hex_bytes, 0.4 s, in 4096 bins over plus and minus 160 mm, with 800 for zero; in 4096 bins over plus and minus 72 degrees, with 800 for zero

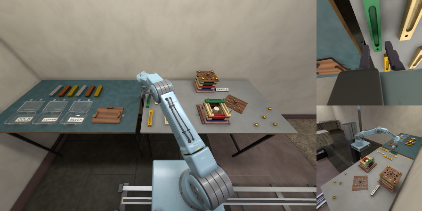R -111 645 666, 0 100 -1, 100 0 -3, 33. Base. Camera 713, 0 75 66, 100 0 0

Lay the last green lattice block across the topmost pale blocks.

88D8109BF80080180E8A8800800800
